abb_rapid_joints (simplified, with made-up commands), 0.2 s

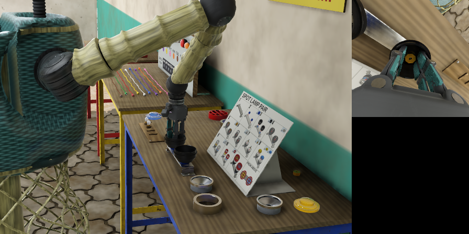R joints 121 25 40 126 -84 -46 -100, 557 -68 77, 0 1 -100, -11 99 1, 29. Torso joints 714. Base. Camera -313 -1633 751, 46 83 -31, 88 -48 3
MoveAbsJ [121.2,24.6,40.3,126.0,-83.9,-45.7,-100.0], v10, fine, tool0;
g_MoveTo 29.1;
Set_torso [714.2];
Set_base [0.0,0.0,0.0];

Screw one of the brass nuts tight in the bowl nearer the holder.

MoveAbsJ [120.2,25.7,41.3,126.2,-85.0,-46.5,-126.2], v30, fine, tool0;
Set_torso [715.4];
